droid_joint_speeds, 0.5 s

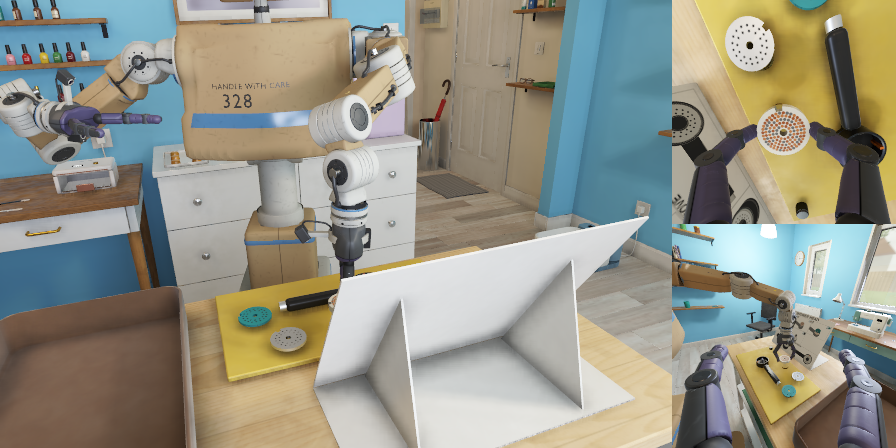R joints 7 53 18 123 -57 32 154, 359 -218 358, 32 95 -7, 95 -32 3, 126, tips 0 -74 146, 0 74 147. L joints 88 -1 -114 35 -70 20 131, 507 156 69, 0 -6 -100, -100 -1 0, 55, tips 0 36 146, 0 -36 146. Torso joints 552. Base. Camera 1210 140 501, -92 1 -38, 2 100 -4

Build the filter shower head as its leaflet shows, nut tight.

[0.00, 0.00, 0.00, 0.00, 0.00, 0.00, 0.00, 0.00, 0.000, 0.000, 0.000, 0.000, 0.000, 0.000, 0.20, 0.39, -0.08, 0.95, 0.12, -0.08, -0.78, 0.68, 0.000, 0.000, 0.000, 0.000, 0.000, 0.000, 0.000, 0.000, 0.000, 0.000]
